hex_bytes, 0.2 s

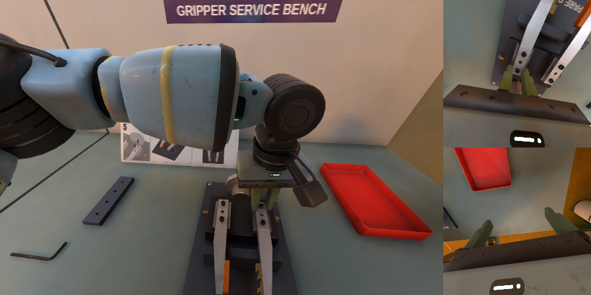R 458 186 116, 0 100 0, 100 0 0, 110. L 84 281 199, 1 100 0, -100 1 -1, 18. Base. Head 0 35. Camera 373, 0 57 82, 100 0 0

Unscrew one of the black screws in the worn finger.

8008008008008008000008008058077EA805DAED56800800800800800
